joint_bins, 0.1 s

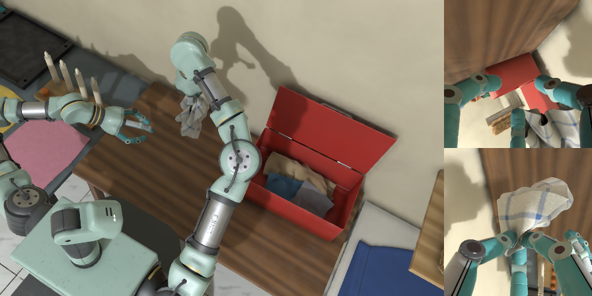R joints 122 2 -87 61 148 -122 -40, 545 44 334, 24 6 -97, -79 59 -16, 3, tips 0 -9 148, 6 6 148, -9 7 149. L joints 73 72 -70 131 -106 42 83, 466 170 147, 49 -72 -50, 83 56 0, 44, tips 0 30 147, 26 -15 146, -26 -15 147. Torso joints 245. Base. Camera -84 -304 1232, 49 18 -85, 49 -87 10

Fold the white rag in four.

128 128 128 128 128 128 128 30 128 128 128 128 128 128 128 128 128 128 128 128 128 128 128 128 79 128 128 128 128 128 128 128 128 128 128 128 128 128
